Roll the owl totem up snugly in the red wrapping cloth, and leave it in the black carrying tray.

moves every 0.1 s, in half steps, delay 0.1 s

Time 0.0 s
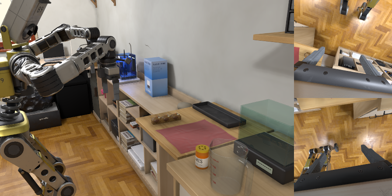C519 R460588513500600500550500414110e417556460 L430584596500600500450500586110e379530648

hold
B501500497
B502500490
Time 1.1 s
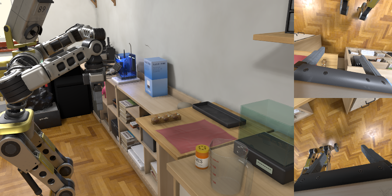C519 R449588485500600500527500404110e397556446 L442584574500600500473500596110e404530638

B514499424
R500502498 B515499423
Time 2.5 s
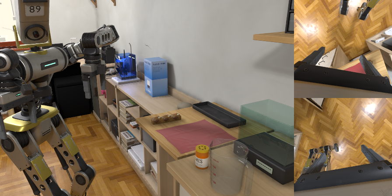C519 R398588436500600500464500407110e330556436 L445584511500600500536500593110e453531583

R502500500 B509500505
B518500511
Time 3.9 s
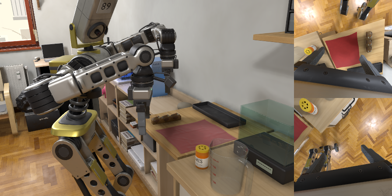C519 R501588436500600500492500400110e430555418 L525584522500600500508500600110e510531592

B548501528
B540501524
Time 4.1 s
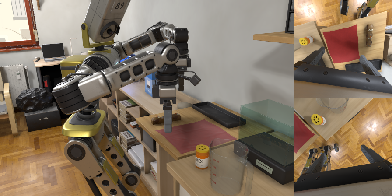C519 R518588439500600500496500400110e449555417 L537584526500600500504500600110e520531596

B531501519
R496498500 L496498498 B522500513
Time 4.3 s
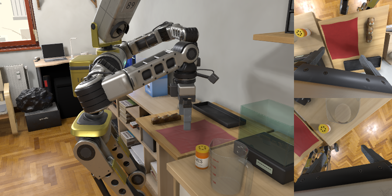C519 R530588442500600500500500400110e463555418 L547584529500600500500500600110e527531599

B512500507
R498500498
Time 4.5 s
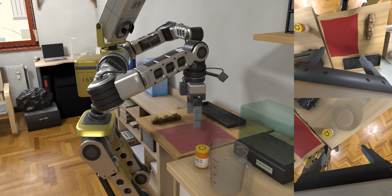C519 R536588444500600500502500400110e471556418 L551584531500600500498500600110e531531600

hold
hold
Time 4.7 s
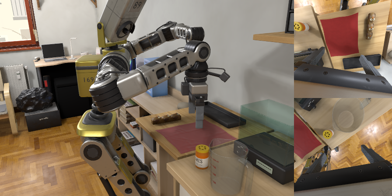C519 R536588444500600500502500400110e473556418 L551584531500600500498500600110e532531601

hold
hold
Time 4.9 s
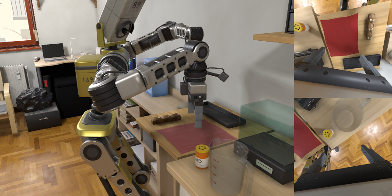C519 R536588444500600500502500400110e472556418 L551584531500600500498500600110e532531601

hold
L480528529500494500491
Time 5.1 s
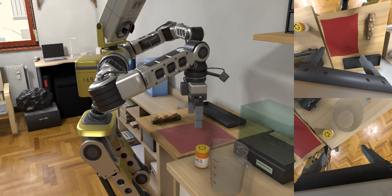C519 R536588444500600500502500400110e473556418 L551584531500600500498500600110e532531601

L462556555500486500482
L455564567500484500500
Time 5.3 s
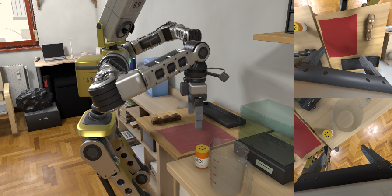C519 R536588443500600500502500400110e473556418 L548589535500600500495500600096e532531604

L455564567500484500491
L455566565500484500500
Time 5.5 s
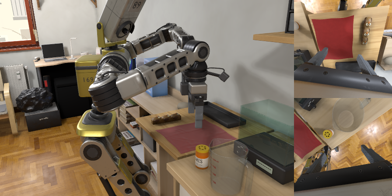C519 R536588444500600500502500400110e473556418 L543596543500600500489500599083e532533612

L455564565500484500492
L455564565500484502500e490516555
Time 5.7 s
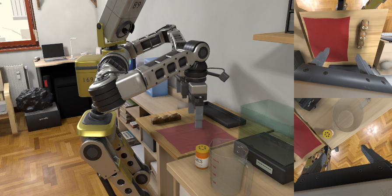C519 R536588444500600500502500400110e473556418 L538603550501600500482500598075e532535619

L456564563500484502495
L460566557500486500500
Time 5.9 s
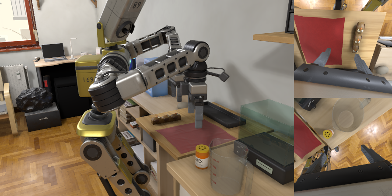C519 R536588444500600500502500400110e473556418 L533610557500600500476500597070e531537626

L464566550502488500500
L471564542502492500500
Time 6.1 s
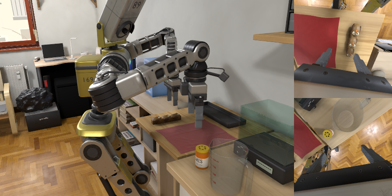C519 R536588444500600500502500400110e473556418 L528618563500600500471500596070e530540631

L476558534500494500500
L484536523
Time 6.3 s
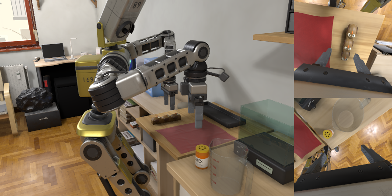C519 R536588444500600500502500400110e473556418 L525625567500600500468500595070e529543634

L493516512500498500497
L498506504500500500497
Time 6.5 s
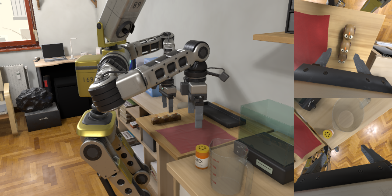C519 R536588444500600500502500400110e473556418 L524628569500600500467500595070e529546636

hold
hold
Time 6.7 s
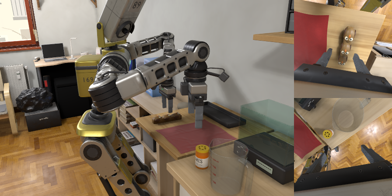C519 R536588444500600500502500400110e473556418 L523629570500600500467500595067e529546637

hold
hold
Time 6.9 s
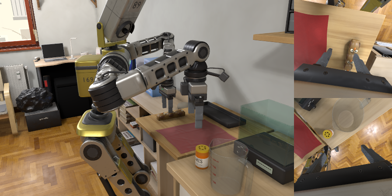C519 R536588444500600500502500400110e473556418 L523629570500600500467500595067e529546637

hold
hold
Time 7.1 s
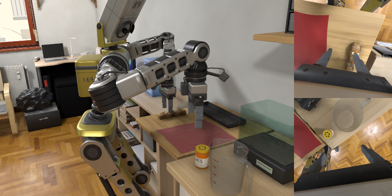C519 R536588444500600500502500400110e473556418 L523628570500600500467500595067e529546637

hold
L518504531500498500500
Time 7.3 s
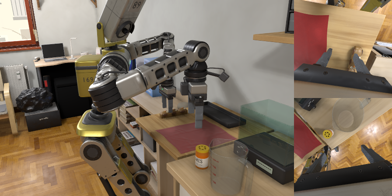C519 R536588444500600500502500400110e473556418 L523628570500600500467500595067e529546637

L534510564500496500500e466500558
L539514575500494500500
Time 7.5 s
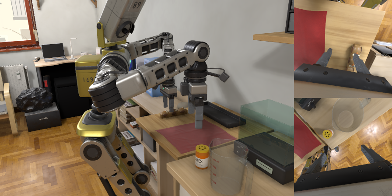C519 R536588443500600500502500400110e473556418 L526629574500600500466500594067e527547639

L535520569
L523538544
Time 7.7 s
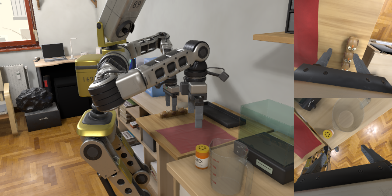C519 R536588444500600500502500400110e473555418 L530631583500600500464500593067e522547647

L509556519
L502548504
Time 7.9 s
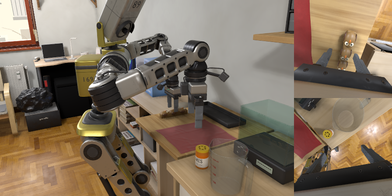C519 R536588444500600500502500400110e473555418 L532636587500600500465500593067e520549651

L500530500
L500514498500498500500
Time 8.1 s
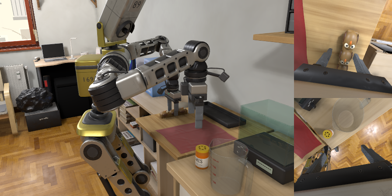C519 R536588444500600500502500400110e473555418 L532641587500600500464500593067e521552650

L500504500
hold
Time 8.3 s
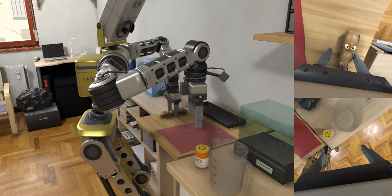C519 R536588444500600500502500400110e473555418 L532642587500600500464500593067e521553650

L498498500500500500460
L500498500500500500460
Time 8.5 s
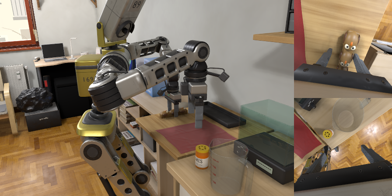C519 R536588444500600500502500400110e473555418 L532642587500600500464500593063e521553650

L500500500500500500460
L500500500500500500490
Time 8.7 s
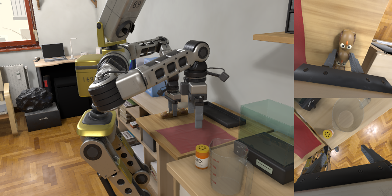C519 R536588444500600500502500400110e473555418 L532642587500600500464500593041e521553650

L500500500500500500490
L500500500500500500490
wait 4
R526510528500514500490 L502464496
R552520558500528500479 L505434490500498500500e494458498
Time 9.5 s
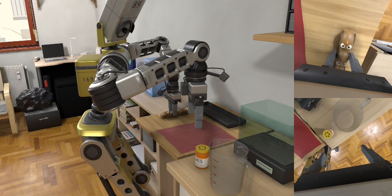C519 R537588444500600500500500400110e473555418 L532641587500600500464500593041e521553650

R560524566500534500500 L509442481500488500500e503464488
R560524566500536500490 L512468473500476500500
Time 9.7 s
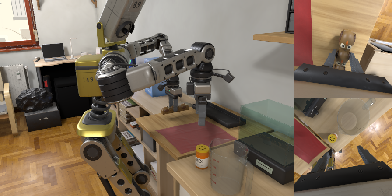C519 R544591452500600500488500401089e478550419 L533633585500600500462500592041e520549650

R562524566500534498500 L516488465500468500500
R562524566500534498490 L519498461500466500500
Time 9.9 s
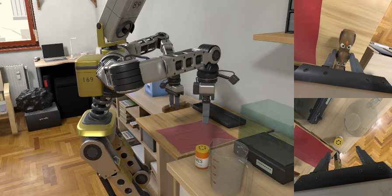C519 R550594459499600499475499403079e486545422 L534630582500600500452500588041e522547648

R562524566502534498500 L519502459500464500500
R562524566502534498490 L519502457500464500500
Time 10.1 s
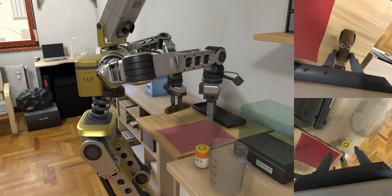C519 R557596466500600499462499407069e494541426 L537631578500600500441500580041e525547644

R562524566500534498500e572476553 L519502457498466500500
R562524566500534498490e570480559 L519504459498466498500
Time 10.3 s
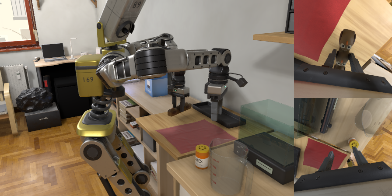C519 R563599474500600500451500413059e503538431 L539631573499600500430499571041e527548639

R561522568502534500500 L519504459500466498500
R560524566502534500490 L519502457500466500500e519502453
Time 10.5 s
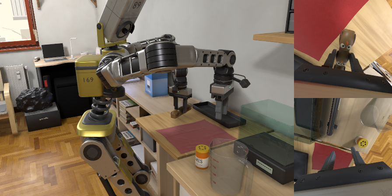C519 R570602481500600500440499420049e511536438 L541632568500600500421500561041e530549635

R562524566500534498500 L519502457500466500500e517502455
R562524566500534498489 L519502459500466500500e515506457
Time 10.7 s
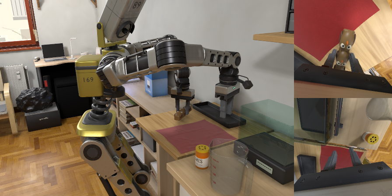C519 R576605489499600500430499429039e518536445 L543632563500600500413499550041e532549630

R562524566500534498500 L519502459498466500500e513508459
R560522566500534498490 L519502457498466498500e511506461
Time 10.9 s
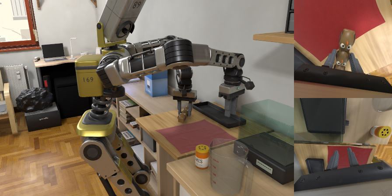C519 R583607496499600500421499439028e525536453 L545632559499600500407499538041e534550626

R556522562500532498500 L519504457500464498500e511508457
R550520556500528498500 L519502459500464500500e509506459
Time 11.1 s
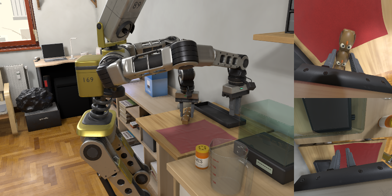C519 R590610504499600500414499449018e530539462 L548633554500600500403500525041e535551621

R536512537500518498500 L519502459500466500500
R517506517500508500500 L519502459500466500500
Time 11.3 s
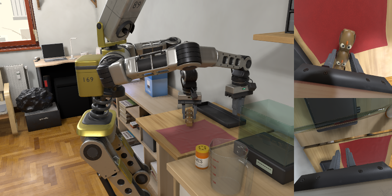C519 R595612510500600500409500458018e534541471 L550633550500600500401500511041e536552616

L519502457500466500500
L519504457500466498500
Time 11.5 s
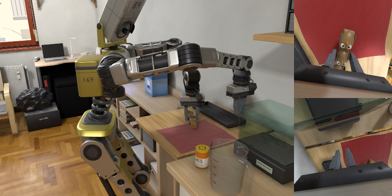C519 R596612511499600500408499460018e536543474 L552634545499600500400499498041e537553612

R500500498500500498500 L519504457500466498500
L519502459498466500500
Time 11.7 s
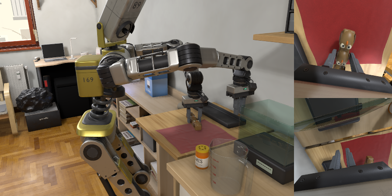C519 R596612511500600500408500460018e536543474 L554634540500600501401500484041e537554607

L519502461498468500500
L516502465500472500500
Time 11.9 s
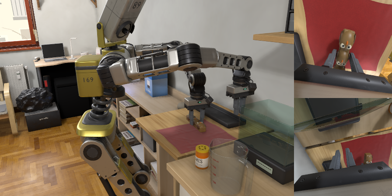C519 R596612510500600500408500460018e535543474 L556635536500600500404500471041e538555602

L510500477500480500500
L505500490
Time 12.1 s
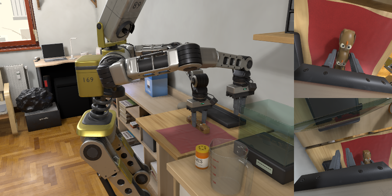C519 R596612510500600500408500460018e535543474 L558635532499600500407499462041e537556598

R500498502 L502500496500498498500
hold
